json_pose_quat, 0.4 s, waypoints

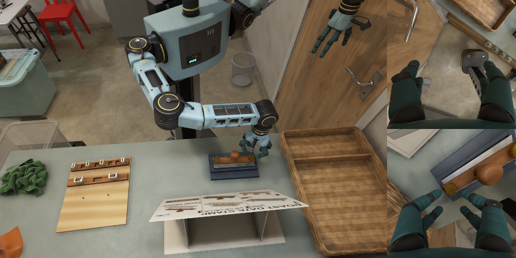R 497 -12 101, 0 0 -100, -89 -46 0, 34, tips 19 -26 131, 19 25 131, -19 25 131, -19 -25 131. L 402 412 347, 0 0 -100, 0 -100 0, 112, tips 19 66 131, 19 -66 131, -19 -66 131, -19 66 131. Base. Camera 775 -439 863, -53 30 -80, 55 84 -5
{"right": {"position": [0.497, -0.012, 0.101], "rotation": [0.002, -0.855, 0.519, 0.000], "gripper": 0.034, "thumb": [0.019, -0.026, 0.131], "index": [0.019, 0.025, 0.131], "middle": [-0.019, 0.025, 0.131], "ring": [-0.019, -0.025, 0.131]}, "left": {"position": [0.402, 0.412, 0.347], "rotation": [0.001, 1.000, 0.000, -0.001], "gripper": 0.112, "thumb": [0.019, 0.066, 0.131], "index": [0.019, -0.066, 0.131], "middle": [-0.019, -0.066, 0.131], "ring": [-0.019, 0.066, 0.131]}, "base": [0.000, 0.000, 0.000]}

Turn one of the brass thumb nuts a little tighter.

{"right": {"position": [0.470, -0.055, 0.133], "rotation": [0.001, -0.996, 0.093, 0.001], "gripper": 0.035, "ring": [-0.019, -0.026, 0.131]}, "left": {"position": [0.403, 0.412, 0.347], "rotation": [0.000, 1.000, 0.000, -0.001]}}
